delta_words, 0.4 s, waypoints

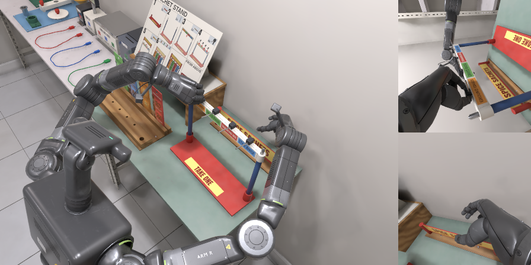R 286 800 749, -46 71 54, 76 1 65, 52, tips 15 13 125, 24 82 127, 7 79 126, -10 38 74, -21 38 63. L 39 702 773, 65 58 49, -61 1 79, 6, tips 15 -30 125, 16 -56 126, 7 -45 63, -10 -43 56, -22 -41 51. Base. Camera 1003, 4 75 66, 100 -5 0

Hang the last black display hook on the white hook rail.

R right 0 tipaway 0 open 44t500475498i497523497m497528499r499560550l493564541 L right 0 close 6t502490498i501509497m500500500r500500500l501501501 B500500500
